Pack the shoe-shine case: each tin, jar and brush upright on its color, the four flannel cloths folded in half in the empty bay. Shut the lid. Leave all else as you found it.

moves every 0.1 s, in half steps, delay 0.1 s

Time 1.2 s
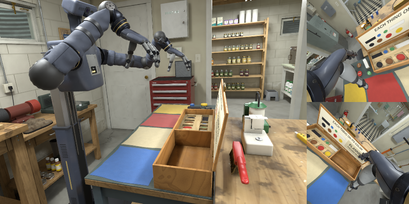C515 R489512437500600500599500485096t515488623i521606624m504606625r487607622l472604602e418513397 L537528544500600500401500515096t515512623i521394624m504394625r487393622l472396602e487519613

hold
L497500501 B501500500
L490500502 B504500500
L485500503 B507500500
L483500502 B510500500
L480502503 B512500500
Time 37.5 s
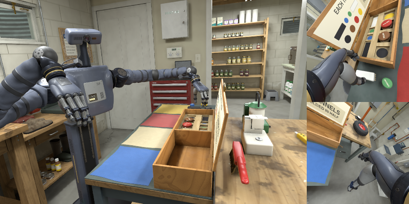C515 R435548397500600500578500437096t515488623i521606624m504606625r487607622l472604602e354549398 L572584552500600500456500590069t514495624i523411625m506411625r490460566l479460559e501543623

L537502567502474501500
L536502565500476500500
L536502565500476500500
L535502566501474498500
L535502566501474498500
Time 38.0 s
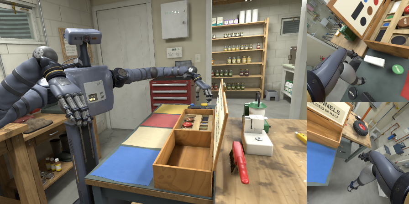C515 R435548397500600500578500437096t515488623i521606624m504606625r487607622l472604602e354549398 L583585572500600500434500575069t514495624i523411625m506411625r490460566l479460559e497538626

L535502566500476500500
L535502566500476500500
L534504564503474499500
L530506555503472499500
L525510543500474500500
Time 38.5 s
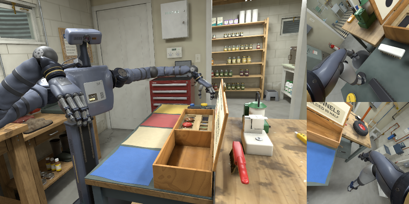C515 R435548397500600500578500437096t515488623i521606624m504606625r487607622l472604602e354549398 L592586590500600500417500556069t514495624i523411625m506411625r490460566l479460559e497538626

L520528538500484500500
L518546535
L512554520
L505552507
L499540502
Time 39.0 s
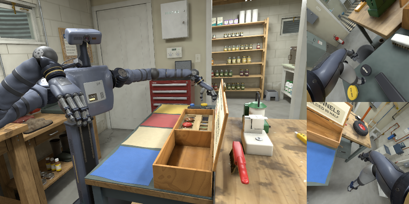C515 R435548397500600500578500437096t515488623i521606624m504606625r487607622l472604602e354549398 L597596598500600500412500548069t514495624i523411625m506411625r490460566l479460559e499542624

L498526499
hold
L500502500
hold
L500500500
L500502500
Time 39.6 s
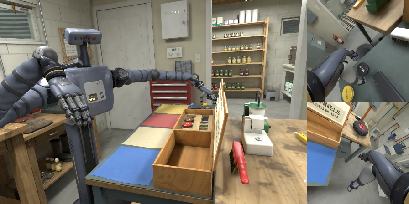C515 R435548397500600500578500437096t515488623i521606624m504606625r487607622l472604602e354549398 L597601598500600500412500548069t514495624i523411625m506411625r490460566l479460559e499543624

L500514500
L502528501
L502534501
L502532501
L502518501
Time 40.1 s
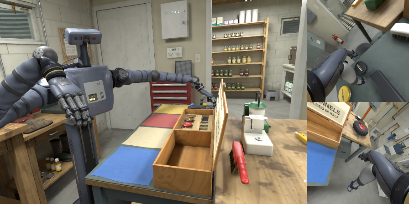C515 R435548397500600500578500437096t515488623i521606624m504606625r487607622l472604602e354549398 L597607598500600500412500548069t514495624i523411625m506411625r490460566l479460559e500545623

hold
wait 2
L500500500
Lt501492500i500508500m500508500
Lt501488500i500512500m500512500
Lt500488500i500512500m500512500
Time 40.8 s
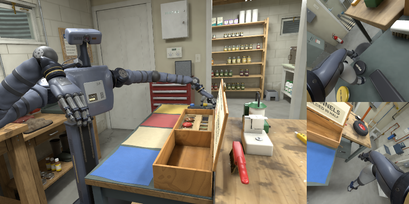C515 R435548397500600500578500437096t515488623i521606624m504606625r487607622l472604602e354549398 L598609599500600500412500548056t515489624i523418625m506418625r490460566l479460559e500546623

Lt500499500i500502500m500501500
Lt500496500i500501500m500502500
Lt501490499i500504500m500504499r500500497l500500498
Lt501482497i500509499m500509498
Lr500500497l501500497
Lt501483497i499510499m500511498r500500497
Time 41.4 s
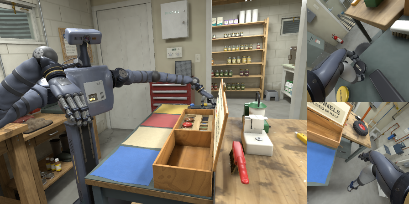C515 R435548397500600500578500437096t515488623i521606624m504606625r487607622l472604602e354549398 L598609599500600500412500548045t515483624i524423626m506422625r490460563l479460557e500546623

Li499510498l501499498
Lr500500497l500500498
Lt501483497r500500497l500500498
hold
L500494500t501482497i499508499r500499497l500499498
L500486500
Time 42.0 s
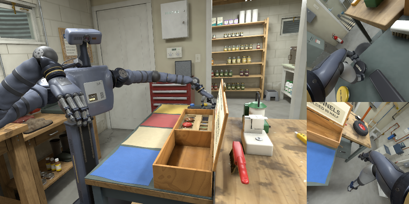C515 R435548397500600500578500437096t515488623i521606624m504606625r487607622l472604602e354549398 L598609599500600500412500548045t515484624i524424625m507423625r490460559l479460554e500546623

L500472500500502500500
L498456499500504500500r500499499l500499498
L498442499501504498500
L500432500500504500500
L497428496500506500500r499499499
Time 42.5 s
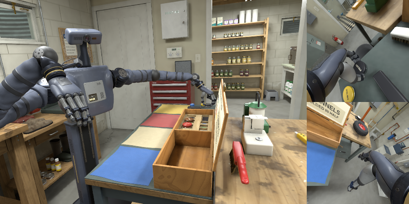C515 R435548397500600500578500437096t515488623i521606624m504606625r487607622l472604602e354549398 L597598598500600501413500550045t515484624i524424625m507423626r490459557l478458551e500543624

L492430489500506500500
L484438475500508500500
L473452461500514500500
L464470449499518502500
L460486443499518502500
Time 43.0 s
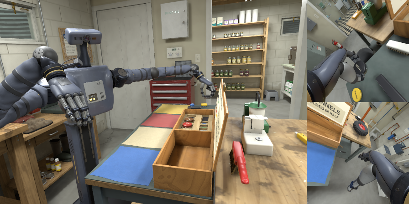C515 R435548397500600500578500437096t515488623i521606624m504606625r487607622l472604602e354549398 L593581592501600501419500558045t515484624i524424625m507423626r490458556l478458551e498538626

L460496440500516500500
L460498440500516500500
L459498437499516502500
L459498437499516502500
L460498440500518500500
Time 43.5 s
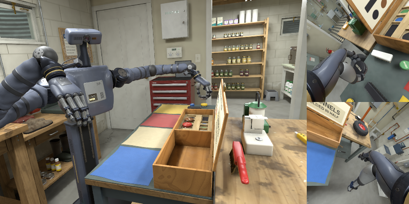C515 R435548397500600500578500437096t515488623i521606624m504606625r487607622l472604602e354549398 L582580575500600501429499570045t515484624i524424625m507423626r490458556l478458551e495534628

L460498440498518499500
L460498440497516501500
L460498440499516502500
L461498438500516500500
L459500437500516500500
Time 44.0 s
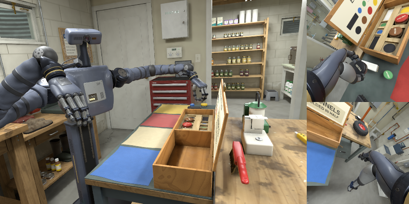C515 R435548397500600500578500437096t515488623i521606624m504606625r487607622l472604602e354549398 L572580560500600500440500580045t515484624i524424625m507423626r490458556l478458551e496535628

L460500440500516500500
L460498440499516502500
L460498440499518502500
L461502438500520500500e521520482
L461508441500518500500e518518480
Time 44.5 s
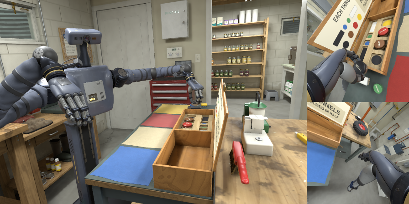C515 R435548397500600500578500437096t515488623i521606624m504606625r487607622l472604602e354549398 L559580541500600500455500589045t515484624i524424625m507423626r490458556l478458551e501542623

L463518446498512499500
L472534463500508500500
L487544482
L497542494
L498534499
